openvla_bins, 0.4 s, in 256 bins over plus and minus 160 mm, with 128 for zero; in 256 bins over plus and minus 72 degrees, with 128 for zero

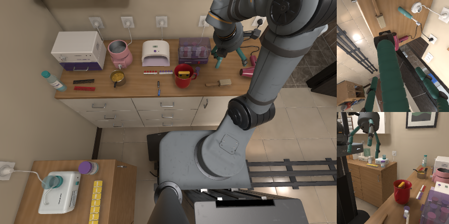R 309 -270 698, 51 6 86, -48 -80 35, 128. Base. Camera 903, 0 -40 -92

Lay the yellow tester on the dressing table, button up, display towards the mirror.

128 128 128 128 128 128 255 128 177 128
